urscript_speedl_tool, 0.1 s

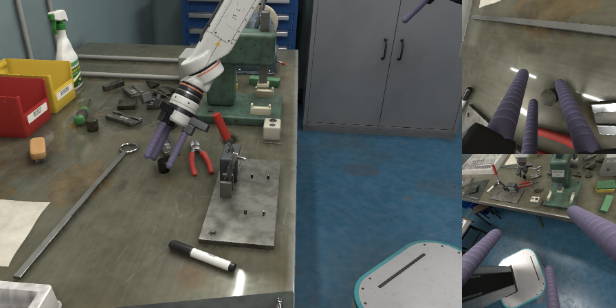R 469 233 1292, -72 61 -32, -63 -39 67, 116. L -175 520 913, -44 76 -47, -37 33 87, 50. Camera 1283, 0 49 87, 100 0 0

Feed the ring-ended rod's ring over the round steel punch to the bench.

speedl(in_tool([0.000, 0.000, 0.000, 0.00, 0.00, 0.00]), a=5) # right
rq_move(0) # right
speedl(in_tool([0.149, -0.098, -0.009, 0.00, 0.00, 0.00]), a=5) # left
rq_move(145) # left
